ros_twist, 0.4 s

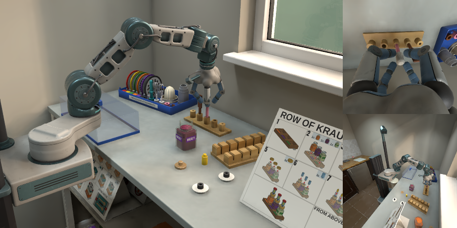R 722 0 122, 19 17 -97, 66 71 25, 33, tips 0 -26 157, 26 0 157, 0 26 157, -26 0 158. Base. Camera -302 -1128 701, 55 74 -39, 80 -60 -1

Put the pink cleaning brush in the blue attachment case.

twist: {linear: {x: 0.000, y: 0.000, z: -0.001}, angular: {x: 0.00, y: 0.00, z: 0.00}}
gripper: {position: 0.024}
thumb: {thumb_x: 0.000, thumb_y: 0.013, thumb_z: 0.000}
index: {index_x: -0.012, index_y: 0.000, index_z: 0.000}
middle: {middle_x: 0.000, middle_y: -0.011, middle_z: 0.000}
ring: {ring_x: 0.015, ring_y: 0.000, ring_z: -0.003}
cmd_vel: {linear: {x: 0.000, y: 0.000}, angular: {z: 0.000}}
